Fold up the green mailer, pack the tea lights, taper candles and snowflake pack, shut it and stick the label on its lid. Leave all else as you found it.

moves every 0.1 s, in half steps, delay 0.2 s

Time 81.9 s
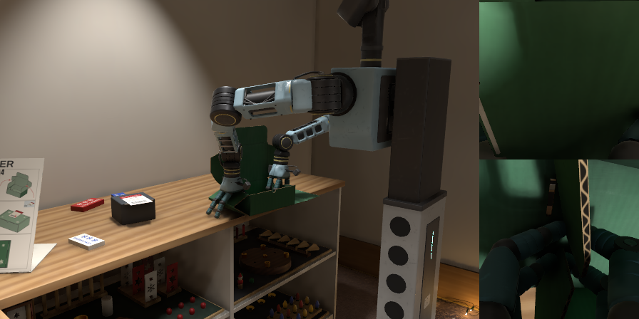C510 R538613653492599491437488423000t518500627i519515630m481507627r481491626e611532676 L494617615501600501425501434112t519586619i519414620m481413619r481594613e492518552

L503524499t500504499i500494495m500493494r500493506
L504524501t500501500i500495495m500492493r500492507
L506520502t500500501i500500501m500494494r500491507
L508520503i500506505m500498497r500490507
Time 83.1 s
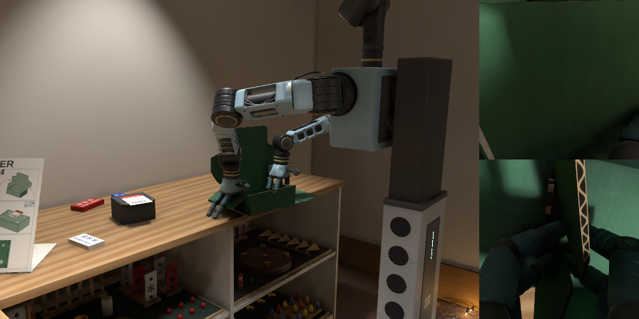C510 R538613653492599492437489423000t518500627i519515630m481507627r481491626e611532676 L493617615500600501425501434112t519586620i519411618m481411618r481586620e492519552

L506482499i500525507
L504468501i500522504
L504454501i500517502
L503442499i500513501
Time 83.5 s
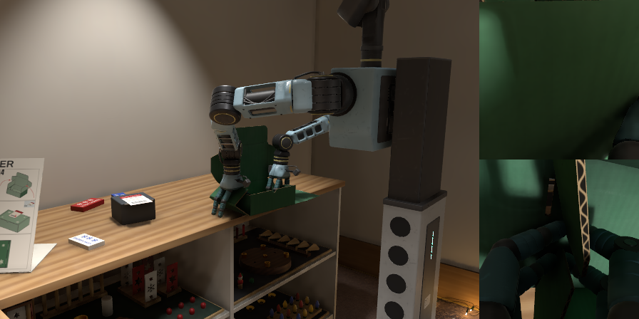C510 R538613653492599491437488423000t518500627i519515630m481507627r481491626e611532676 L494614615501600501424501434112t519570629i519437629m481428629r481570629e491517551

L501438498500500500500i500512500e494462491
L499438497501500498500i500512500
L498440496504500493500t500499500i500501500m500502501r500498501
L493446493510500488500t500488503i500513499m500519505r500481505
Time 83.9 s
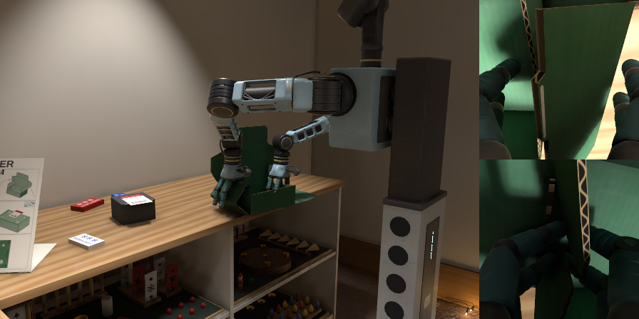C510 R538613653492599491437488423000t518500627i519515630m481507627r481491626e612532677 L494605615500600500424500434094t519566631i519456631m481433631r481566631e490512549

L488456490518500476500t500495500i500505500m500505500r500495500
L481466485526500467500t500490499i500505500m500508499r500491499
L476474482532500459500t500493498m500504497r500496497
L475480479536500457500t500491499m500507498r500492498
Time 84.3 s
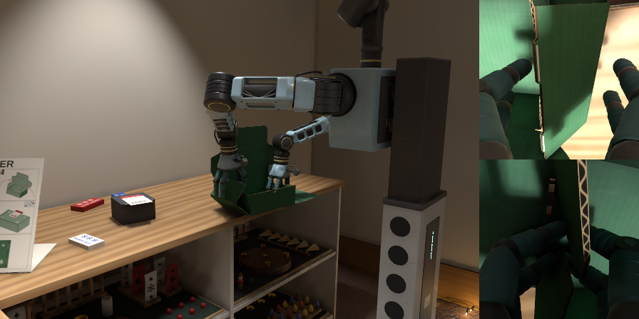C510 R538613653492599491437488423000t518500627i519515630m481507627r481491626e612532677 L493595614509599508425512435075t519559632i519467631m481443633r481557633e488507542

L473482480540500454500t500489500m500509499r500490499
L473484480540500454500t500488500m500511500r500489500e504540440
L473486480539500456500t500488500m500512500r500488500
L474490481536500459500t500489500m500511500r500488500
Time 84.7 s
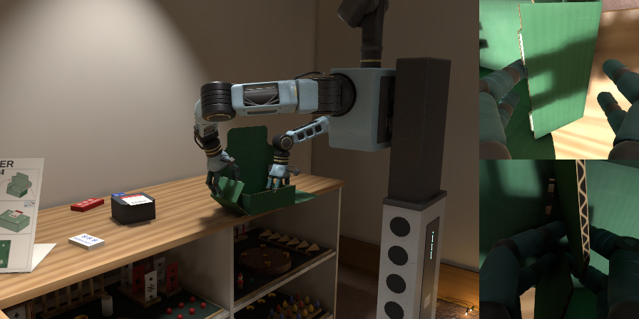C510 R538613653492599491437489423000t518500627i519515630m481507627r481491626e612532677 L489591611535589529433545441063t519546631i519467631m481451631r481548631e487513527

L478498483534500463500t500495500m500510500r500495500
L481504485529500467500t500496500m500505500r500495500
L484508487523500472500m500504500r500496500
L488510490520500477500t500490498i500515497m500514498r500484498
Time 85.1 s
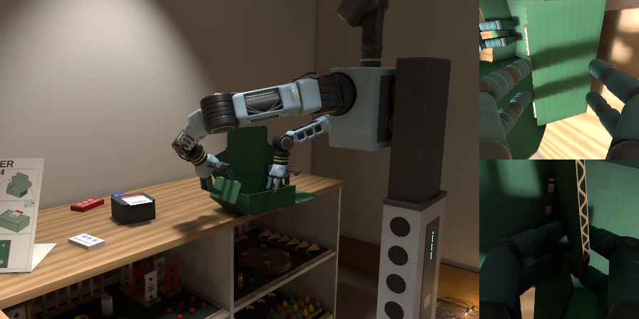C510 R538613653492599492437489423000t518500627i519515630m481507627r481491626e611532676 L485589608554570547447572454052t519535631i519467631m481464631r481537631e488520520

L491510492517500482500t500499500i500501500m500501500r500499500
L496508492513500487500t500502500i500497500m500499500r500501500
L498506496507500493500e506524506
hold
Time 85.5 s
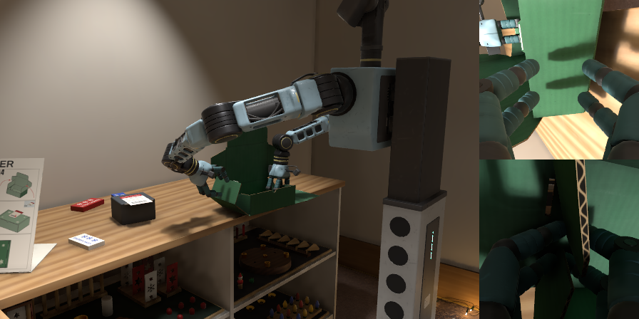C510 R538613653492599492437489423000t518500627i519515630m481507627r481491626e611532677 L483590606563556554458583464041t519530631i519473630m481470631r481529631e490527521

hold
L503500499r500501500
hold
hold
